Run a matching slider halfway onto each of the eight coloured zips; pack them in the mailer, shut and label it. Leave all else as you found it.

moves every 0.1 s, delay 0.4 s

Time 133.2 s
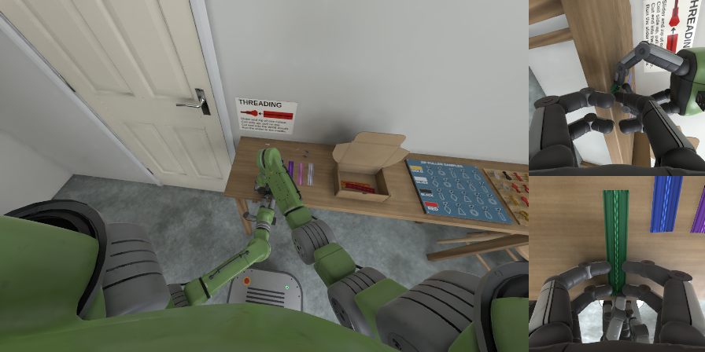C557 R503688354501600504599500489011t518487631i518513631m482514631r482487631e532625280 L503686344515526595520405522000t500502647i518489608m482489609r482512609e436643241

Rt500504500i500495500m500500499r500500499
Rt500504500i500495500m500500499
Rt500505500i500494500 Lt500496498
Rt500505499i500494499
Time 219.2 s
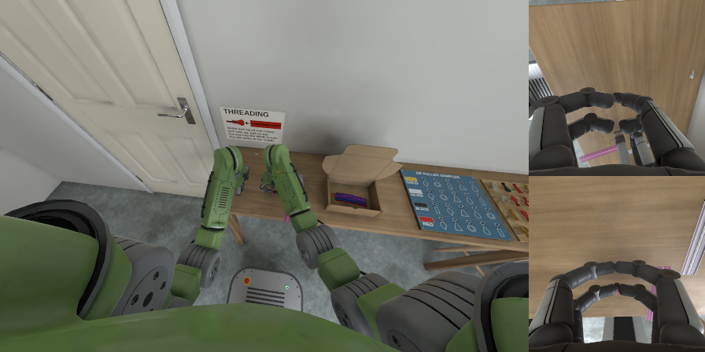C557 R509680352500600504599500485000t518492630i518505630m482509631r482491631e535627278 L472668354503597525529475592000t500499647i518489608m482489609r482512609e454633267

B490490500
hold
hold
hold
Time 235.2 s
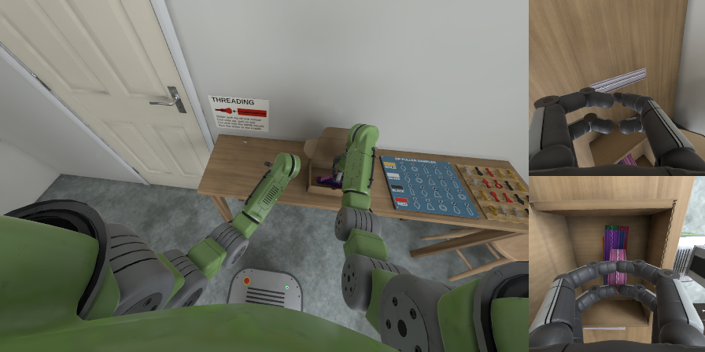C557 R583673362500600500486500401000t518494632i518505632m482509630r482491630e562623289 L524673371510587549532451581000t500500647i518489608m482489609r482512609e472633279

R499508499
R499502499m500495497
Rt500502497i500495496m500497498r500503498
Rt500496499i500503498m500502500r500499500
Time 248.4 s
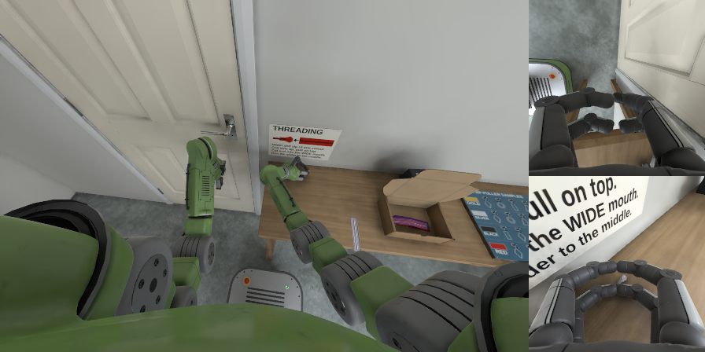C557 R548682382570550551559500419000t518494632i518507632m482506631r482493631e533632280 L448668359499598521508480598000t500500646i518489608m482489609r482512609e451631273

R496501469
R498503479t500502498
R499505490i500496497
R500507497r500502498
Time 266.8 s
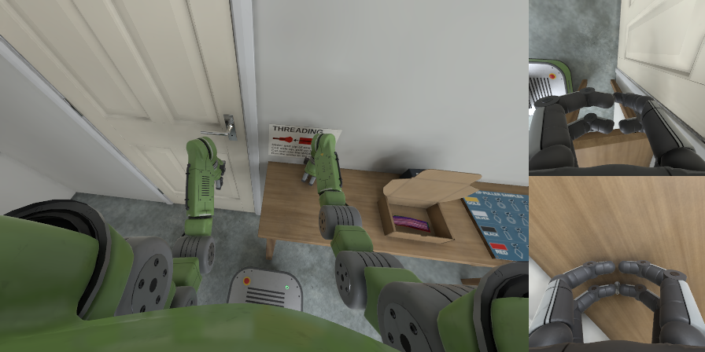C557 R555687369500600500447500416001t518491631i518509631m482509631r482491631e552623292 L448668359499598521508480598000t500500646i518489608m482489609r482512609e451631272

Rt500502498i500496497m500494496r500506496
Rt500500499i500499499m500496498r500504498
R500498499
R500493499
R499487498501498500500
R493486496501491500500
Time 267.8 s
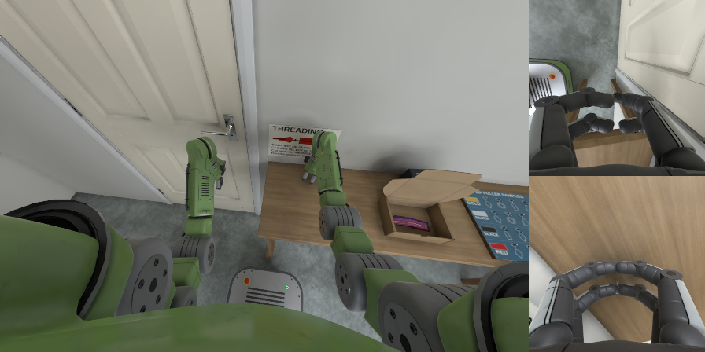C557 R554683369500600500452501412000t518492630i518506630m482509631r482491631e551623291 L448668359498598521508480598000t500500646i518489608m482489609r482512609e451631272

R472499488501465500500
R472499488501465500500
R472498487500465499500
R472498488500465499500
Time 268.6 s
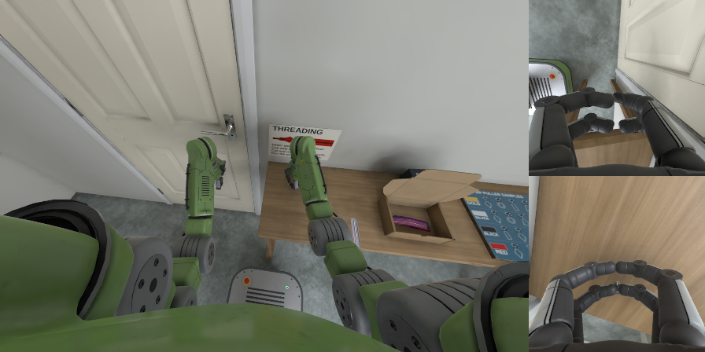C557 R529681359501600502554501416000t518492630i518506630m482509631r482491631e542625283 L448668359499598521508480598000t500500646i518489608m482489609r482512609e451631273

R474499489500467499500
R479499491500473500500
R484499492500479500500
R490499494500486500500
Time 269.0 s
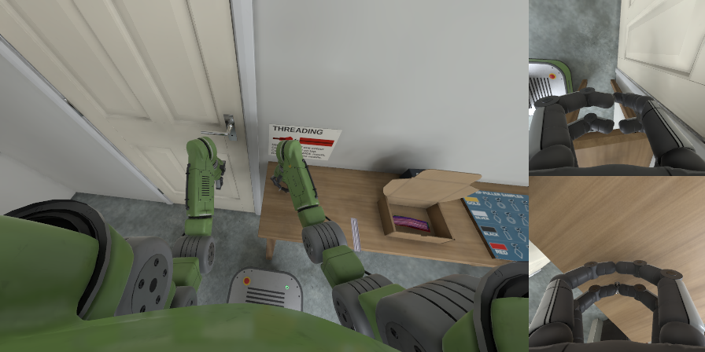C557 R518680355501600503586501448000t518492630i518506630m482509631r482491631e538626279 L448668359499598521508480598000t500500646i518489608m482489609r482512609e451631273

R495499497500493500500
R498499499500497500500
hold
hold
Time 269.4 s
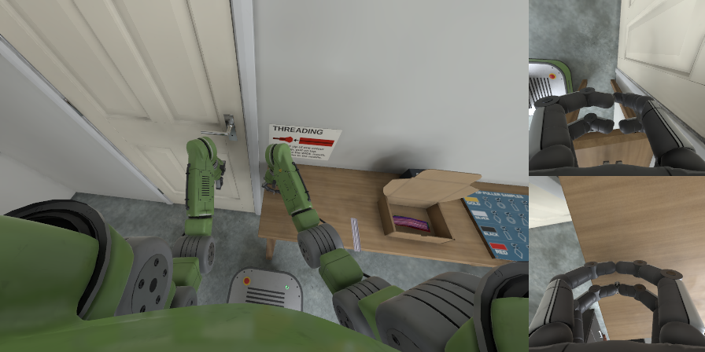C557 R510680352501600503598500480000t518492630i518506630m482509631r482491631e536625277 L448668359499598521508480598000t500500646i518489608m482489609r482512609e451631273

hold
B499498500
B496492500
R501499498 B492483500
B488473501
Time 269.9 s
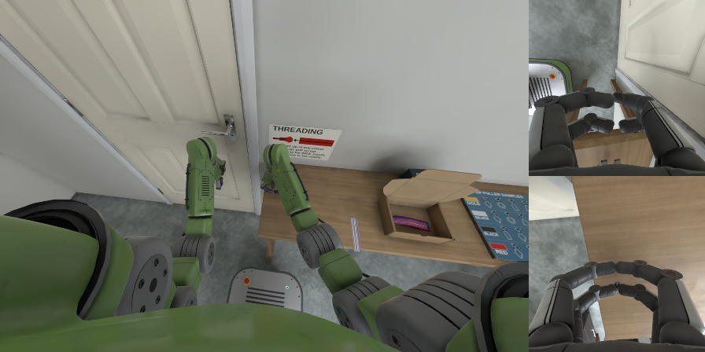C557 R510680352501600503598500482000t518492630i518506630m482509631r482491631e535625277 L448668359499598521508480598000t500500646i518489608m482489609r482512609e451631273

B484464501
B480457501
B478451500
B476447501
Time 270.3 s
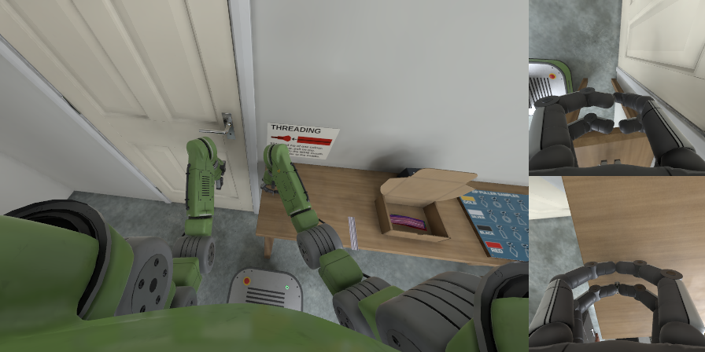C557 R511680351501600503598499482000t518492630i518506630m482509631r482491631e538625276 L449668358499598520508480598000t500500646i518489608m482489609r482512609e453631271

B474443501
B472441501
B472439501
B472440501
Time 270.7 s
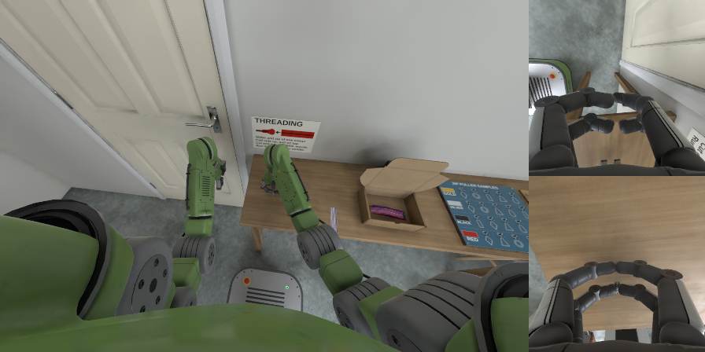C557 R510680351501600503598500482000t518492630i518506630m482509631r482491631e536625277 L448668359499598521508480598000t500500646i518489608m482489609r482512609e451631273

B473441501
B475445501
B477449501
B480456501
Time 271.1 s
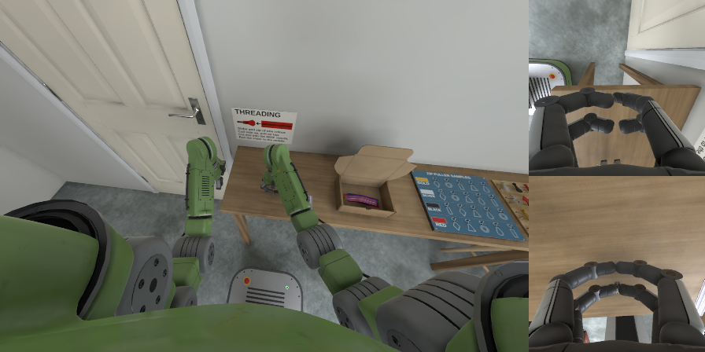C557 R510680352501600503598500482000t518492630i518506630m482509631r482491631e535625277 L448668359499598521508480598000t500500646i518489608m482489609r482512609e451631273

R498500500500500500500 B483462501
B486470500
B490478500
B494487500
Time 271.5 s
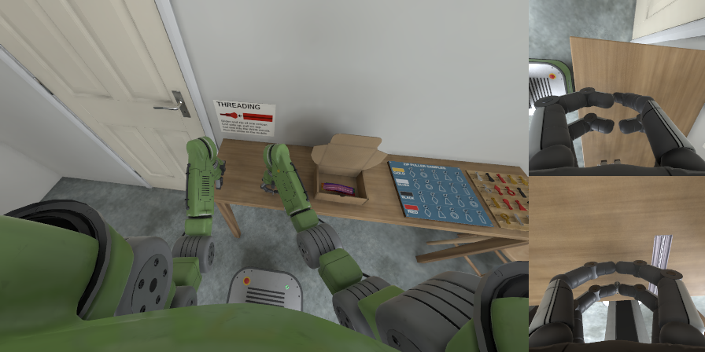C557 R509680352501600503598500482000t518492630i518506630m482509631r482491631e534625278 L447668359498598521509480598000t500500646i518489608m482489609r482512609e450631273

hold
hold
hold
hold
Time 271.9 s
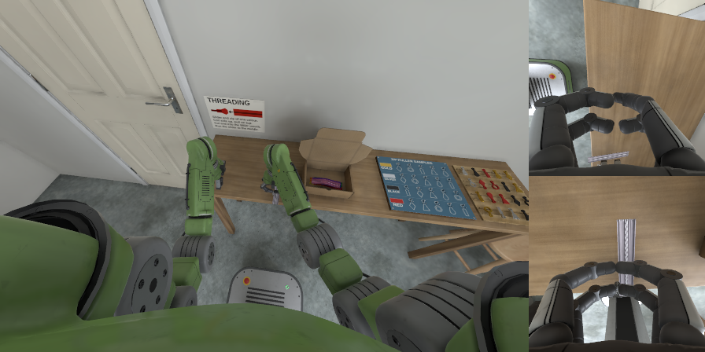C557 R509680352500600504598500482000t518492630i518506630m482509631r482491631e534625278 L447668360498598521509479597000t500500646i518489608m482489609r482512609e450631274

hold
hold
hold
hold
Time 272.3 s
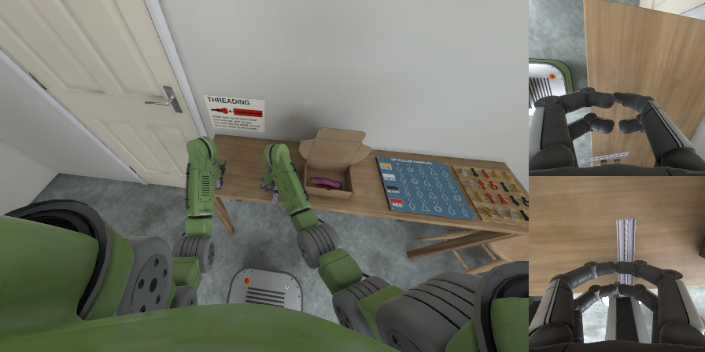C557 R510680351501600503598500482000t518492630i518506630m482509631r482491631e536625277 L448668359499598520508480598000t500500646i518489608m482489609r482512609e452631272

hold
hold
hold
hold
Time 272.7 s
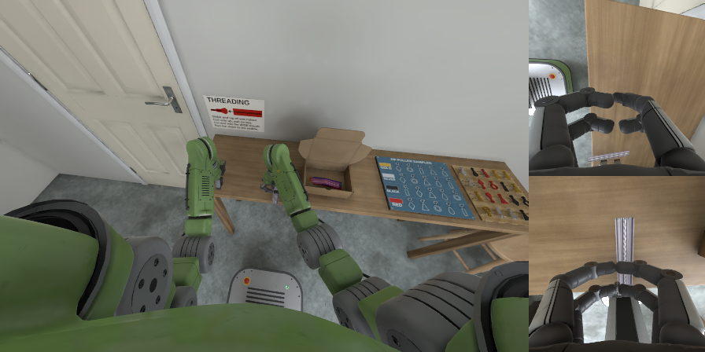C557 R510680352501600503598500482000t518492630i518506630m482509631r482491631e535625277 L448668359498598521508480598000t500500646i518489608m482489609r482512609e451631273

R503499487 L508501492504501499500
R506500476 L517503485509503499500
R505506470500501500500 L527505476515504498500
R502510471 L536507469519505497500
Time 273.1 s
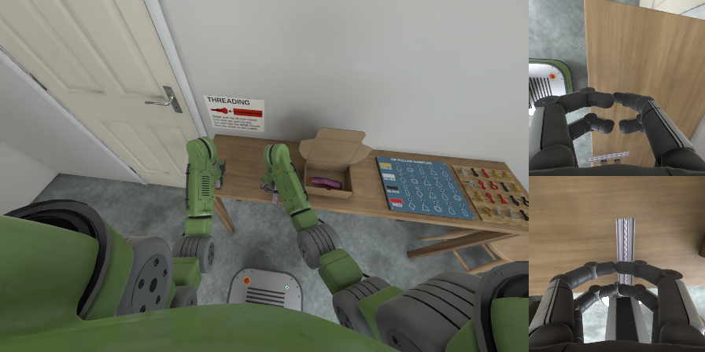C557 R510680352501600503598500482000t518492630i518506630m482509631r482491631e536625277 L448668359499598521508480598000t500500646i518489608m482489609r482512609e451631273

R500512478 L540509466521506497500
R499512486 L542510465523507497500
R499510494 L543511465524507497500
R499507499 L542510465524506497500
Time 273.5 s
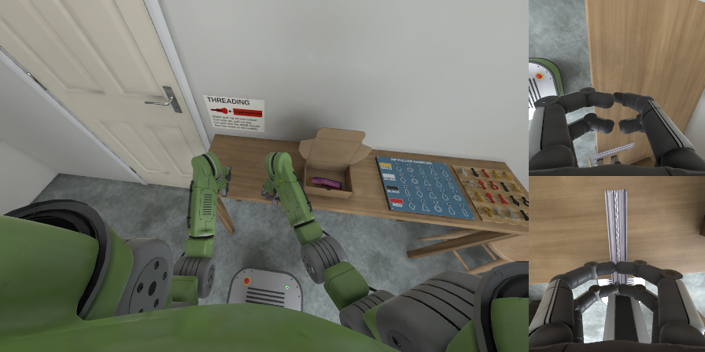C557 R511683341501600504598500481000t518492630i518506630m482509631r482491631e539629267 L459670350503592540513460591000t500500646i518489608m482489609r482512609e451637252

L541510466523506497500
L540511467522506497500
L539511468522506498500
L539511469522505499500
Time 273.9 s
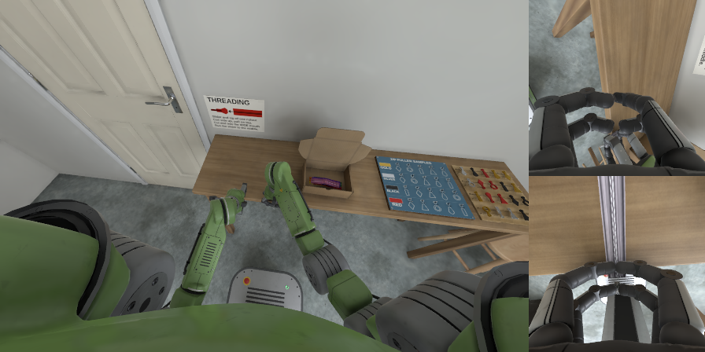C557 R511687338501600503598500481000t518492630i518506630m482509631r482491631e539631265 L477674336510573568519432570000t500500646i518489608m482489609r482512609e438636225

L538508472520504498500
L534506475518504498500
L526505480514503499500
L517502487509501499500
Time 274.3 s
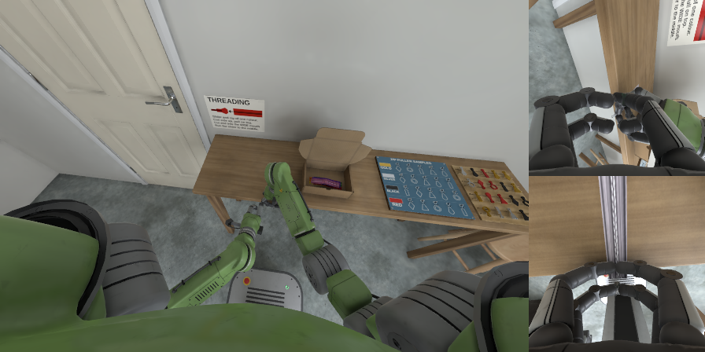C557 R511687338501600503598500481000t518492630i518506630m482509631r482491631e540631265 L494679323517547587522412543000t500500646i518489608m482489609r482512609e416635236

L508500493505500500500
L503500497
hold
hold
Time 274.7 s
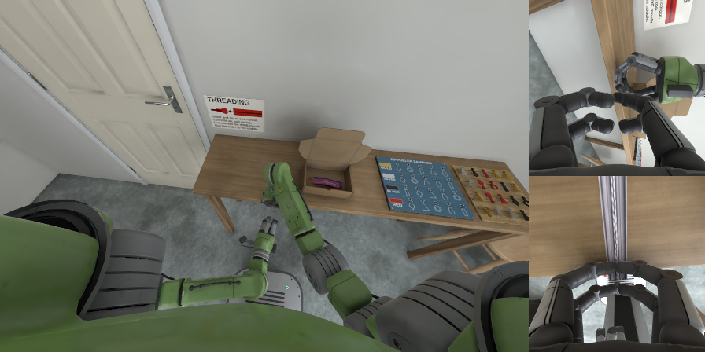C557 R511687337501600503598500481000t518492630i518506630m482509631r482491631e539631264 L506680314521526594521405522000t500500646i518489608m482489609r482512609e419639250

hold
hold
R501500500500499500500
R502500502
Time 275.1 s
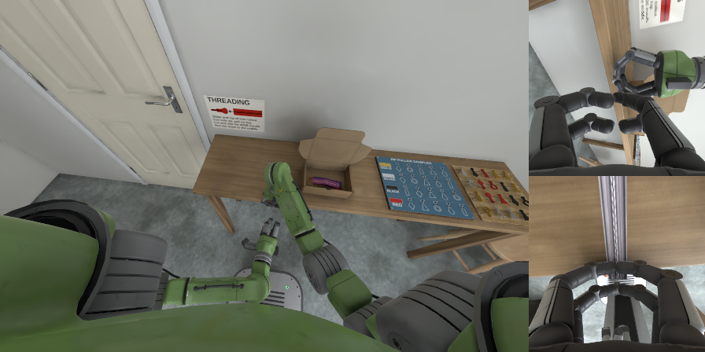C557 R511687337501600503598500481000t518492630i518506630m482509631r482491631e539631264 L506680314521526594522405521000t500500646i518489608m482489609r482512609e420639251

R502499504501499500500
R501499504
R501499503
R501499503
R501499502
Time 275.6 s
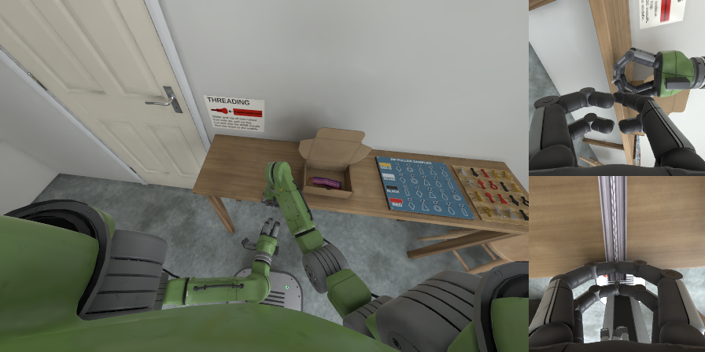C557 R511687339501600504598500482000t518492630i518506630m482509631r482491631e539631265 L506680314521526594522405521000t500500646i518489608m482489609r482512609e420639251

hold
R500500496
R500500494
hold
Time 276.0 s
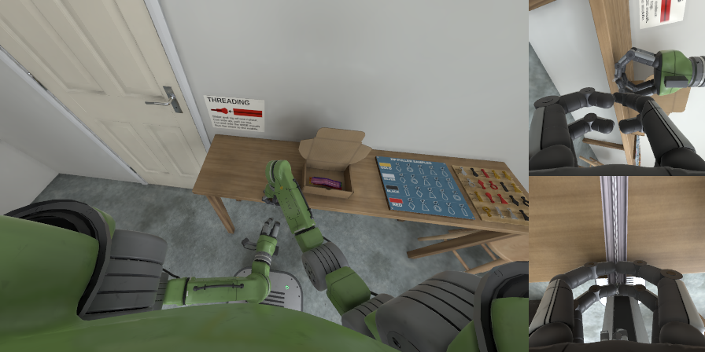C557 R511687340501600504598500482000t518492630i518506630m482509631r482491631e539631266 L506680314521526594522405521000t500500646i518489608m482489609r482512609e420639251

R500499498
hold
hold
R501498502 L502502509
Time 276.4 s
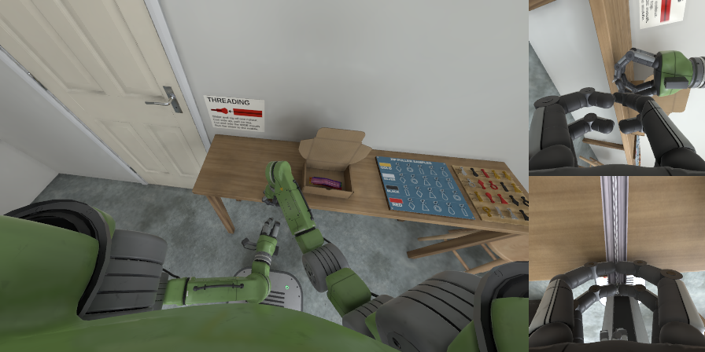C557 R511687339501600504598500482000t518492630i518506630m482509631r482491631e539631265 L506680314521526594522405521000t500500646i518489608m482489609r482512609e420639251

R501496504 L504504519500499500500
R502497508 L506505525500498499500
R502499511 L507506528500498500500
R502500509 L506505525
R502500506 L504503520500499500500
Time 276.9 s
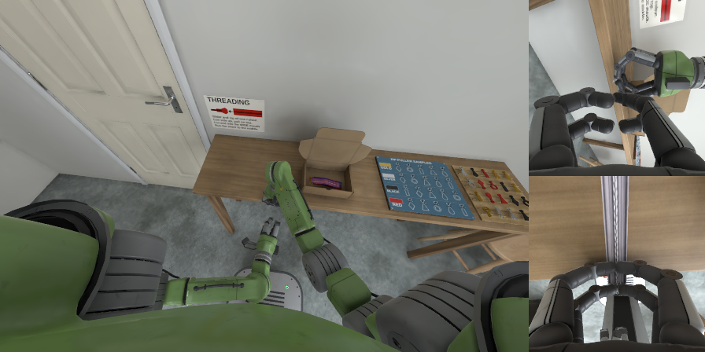C557 R512687340501600504598500482000t518492630i518506630m482509631r482491631e539631266 L507681317521526594522405521000t500500646i518489608m482489609r482512609e422640248

R501501502500500500500 L503501516
L502500513
Rt500499500i500501500m500498498r500502498 L502500508
Rt500495501i500506501m500503499r500497499
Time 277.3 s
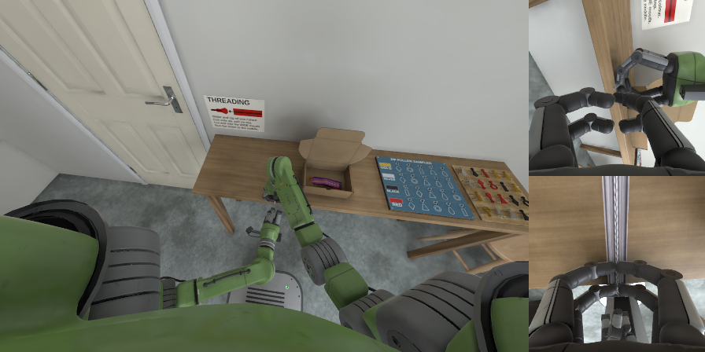C557 R512687344501600504598500482000t518492630i518506630m482509631r482491631e538630270 L509683329519526595521405522000t500500646i518489608m482489609r482512609e430642244

Rt500493501i500509501m500506500r500494500
Rm500506500r500493500
hold
Rr500498500
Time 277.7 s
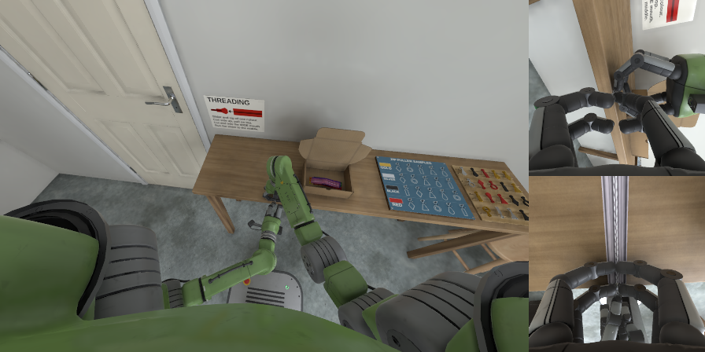C557 R512687344501600504598500482000t518491630i518507630m482509631r482491631e538630270 L510684334518526595521405522000t500500646i518489608m482489609r482512609e432643244

hold
hold
hold
R500496499500501500500 L500499500
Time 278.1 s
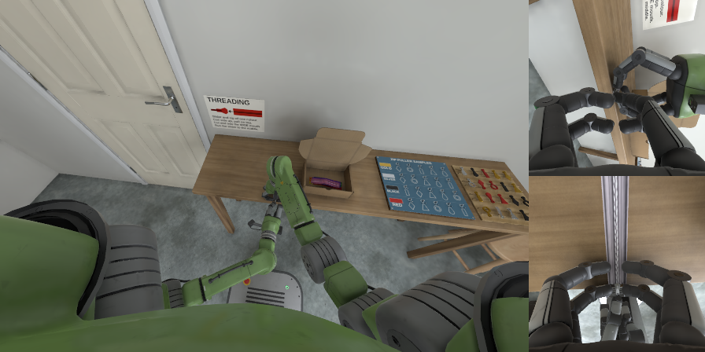C557 R512687344501600504598500482014t518485631i518515631m482515630r482485630e538630270 L510684334518526595521405522000t500500646i518489608m482489609r482512609e432643244

R500494500500502500500 L500499501
R501496504 L500500502
R502499507 L500500502
R501503505
R500506502 L501499501
R500507499 L501499501
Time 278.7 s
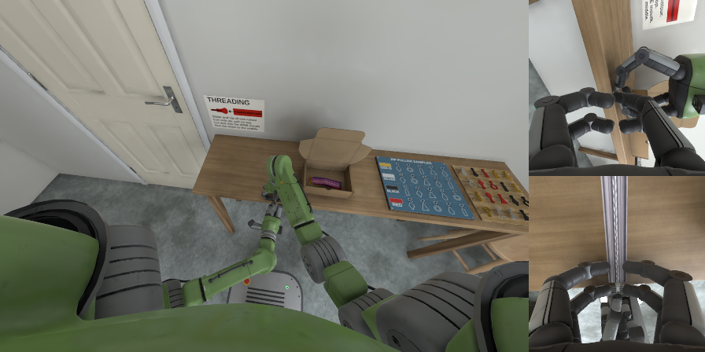C557 R512685345501600504598500481014t518485631i518515631m482515630r482485630e538629271 L510684334518526595521405522000t500500646i518489608m482489609r482512609e433643244

R500507498 L501499501
L501500503
L501501505
Rm500501501 L502501507
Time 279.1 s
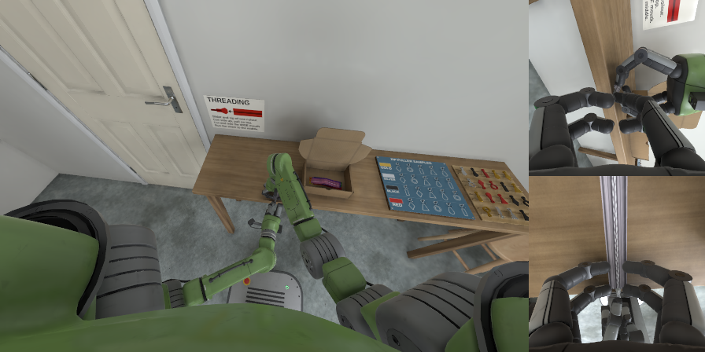C557 R513687347501600503598500481014t518485631i518515631m482515630r482485630e538629272 L510684335518526595521405522000t500500646i518489608m482489609r482512609e433643243

Rm500501502r500499502 L502501509
Rt500499500 L502500510
Rm500501503 L502500510
Ri500501501m500502503 L502500510t500500501
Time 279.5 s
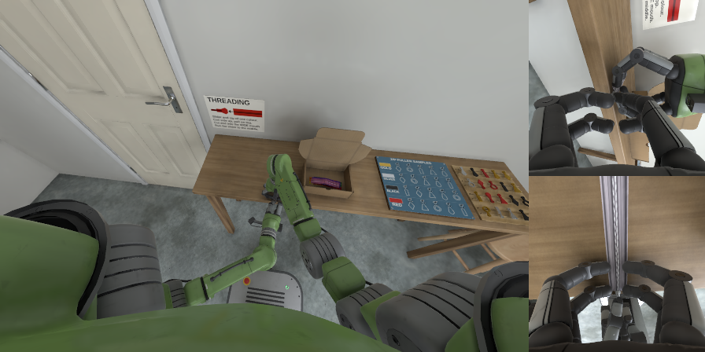C557 R512688347501600504598500481014t518485630i518515630m482515629r482485629e538629273 L511684337518526595521405522000t500500646i518489608m482489609r482512609e435643244

Rr500498503 L503500509t500500501
Rr500497503 L502500506
hold
R501503498m500503503 L500497500
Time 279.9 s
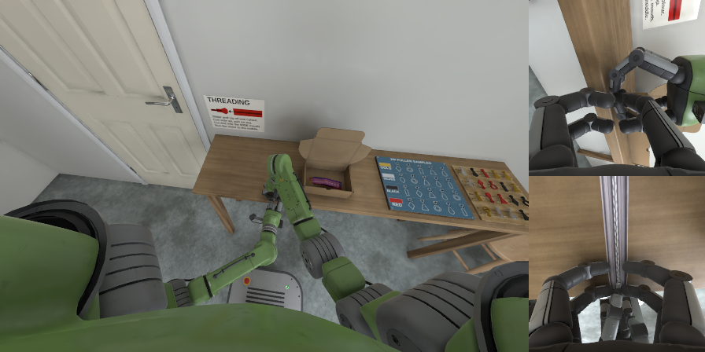C557 R512688348501600504598500481015t518485630i518515630m482514630r482486630e538629273 L511684342518526595521405522000t500500646i518489608m482489609r482512609e438644244

R501502498 L500494500
R501497498r500496503 L500493500
R501492498 L500492498
R500491500r500498501 L501494494
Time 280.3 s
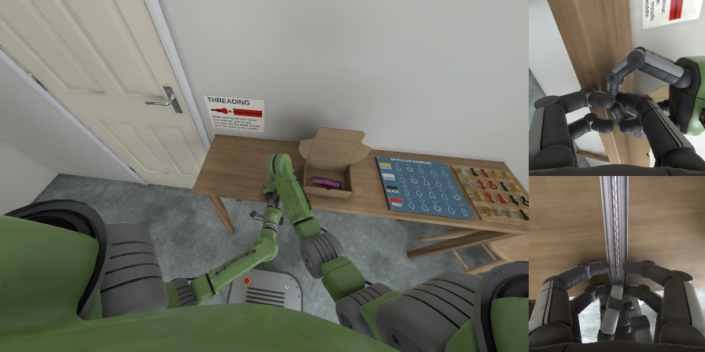C557 R512688347501600504598500481015t518484630i518515631m482514630r482486630e538629273 L512684344518526595521405522000t500500647i518489608m482489609r482512609e438644245

R501494503m500499499r500501499 L501498491
R502498507m500499498r500502498 L502503493
R502501509 L503506497
R501502507m500499499 L502507499
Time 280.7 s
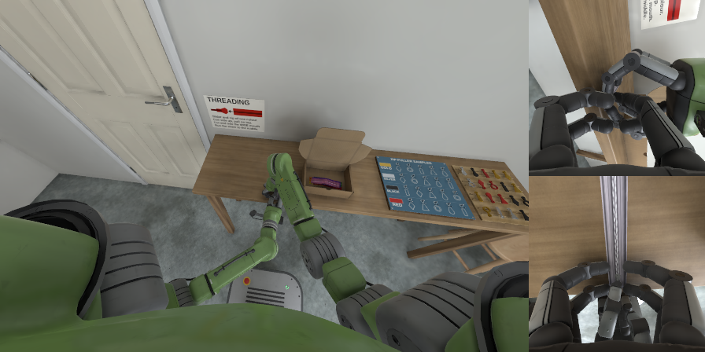C557 R513685347501600503598500481015t518484630i518516631m482517633r482483633e538628272 L512681343518526595521405522000t500500647i518489608m482489609r482512609e437644244

R501504503m500499499 L501506499
R501503501 L501506499
R500503499 L500505499
hold
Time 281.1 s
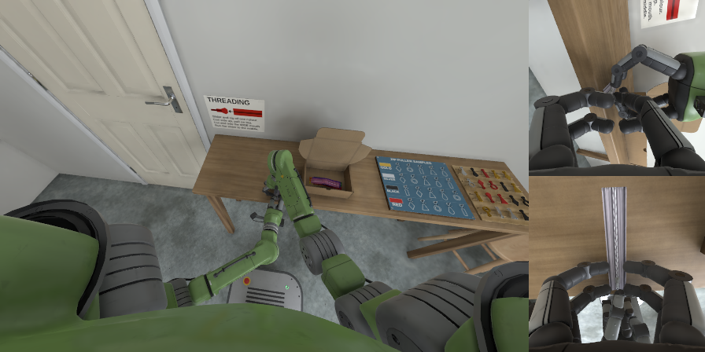C557 R513685350501600503598500481016t518484630i518516631m482516631r482484631e537627275 L513683341518526595521405522000t500500647i518489608m482489609r482512609e438644245

Lt500498499
Lt500497498
Rt500505500i500494499m500495500r500505499
Lt500496498
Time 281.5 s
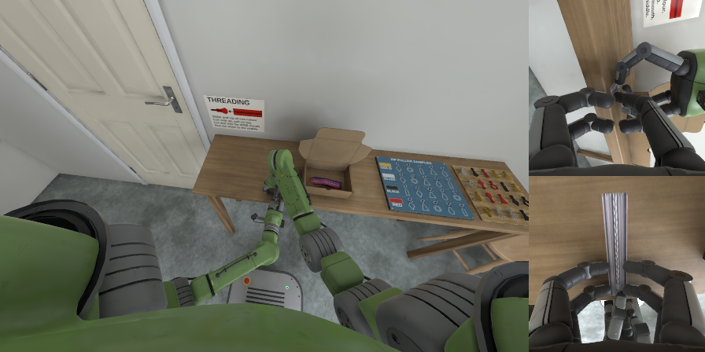C557 R513687351501600503598500481016t518484630i518516631m482515630r482484631e537628276 L513685341518526595521405522000t500502648i518489608m482489609r482512609e438644245

Rm500495500r500505500
Rt500503500i500495500m500495500r500505500 Lt500495498
Rt500503500i500495500m500495500r500505500
Rt500503500m500501500r500505500 Lt500494498
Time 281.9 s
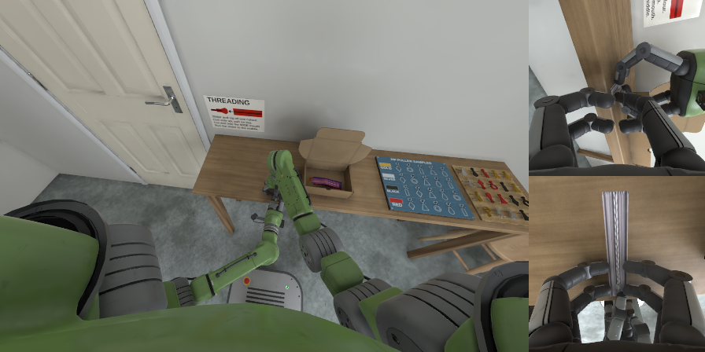C557 R513687351501600504598500481011t518487630i518513631m482513630r482486631e537628276 L513685341518526595521405522000t500502647i518489608m482489609r482512609e438644245

Rt500504500i500495500m500501500r500500499
Rt500504500i500495500r500500499
Rt500504500i500495500 Lt501494498
Rt500505499i500494499
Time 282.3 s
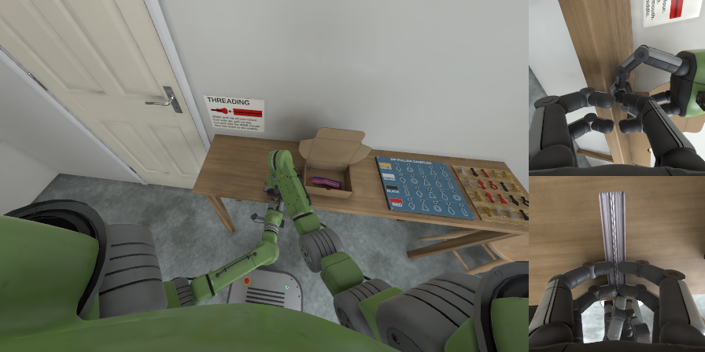C557 R513687351501600504598500481000t518491631i518507630m482509631r482491631e537628276 L513685341518526595521405522000t500502647i518489608m482489609r482512609e438644245

Rt500506499
Rt500506498i500495498 Lt500494497
Rt500503497i500494496m500497499r500502499
R501500504t500505495i500490494m500493497r500506497
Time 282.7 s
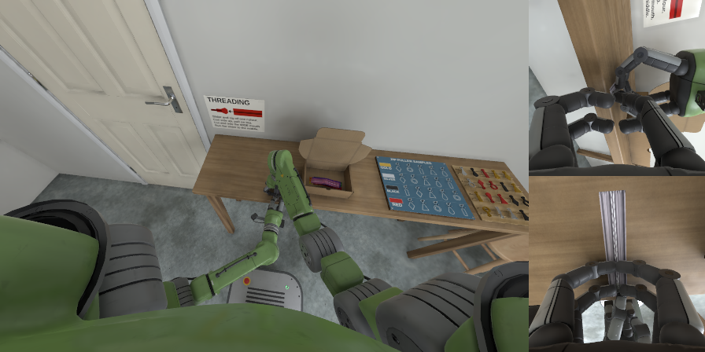C557 R513687351501600504598500481000t518493632i518505633m482511631r482491630e537628276 L513685341519525595521405522000t500501647i518489608m482489609r482512609e438644245

R503499511
R504499517
R503500520 Lt501493497
R503499519
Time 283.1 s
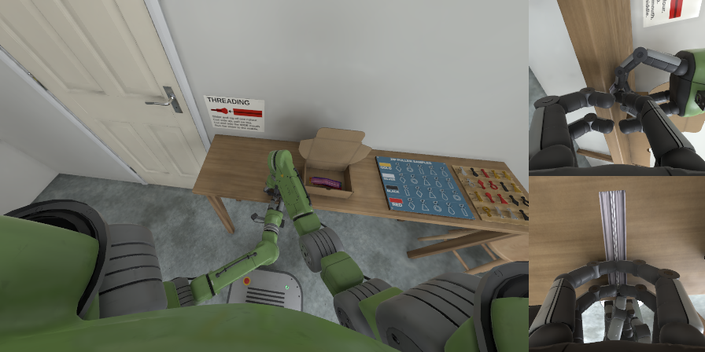C557 R514687352501600503598500481000t518494632i518505632m482509630r482491630e537627277 L513685341519525595521405522000t500501647i518489608m482489609r482512609e438644245

R503499516
R502499511
R501499505
hold
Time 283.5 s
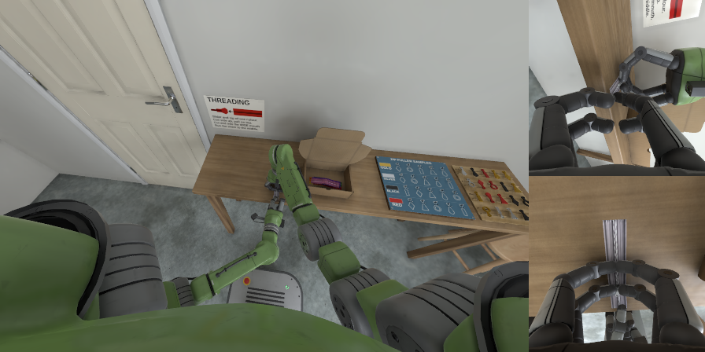C557 R515687360501600503598500481000t518494632i518505632m482509630r482491630e536624284 L513685341519525595521405522000t500501647i518489608m482489609r482512609e438644245

R500500499 Lt500493496
hold
hold
L499498498
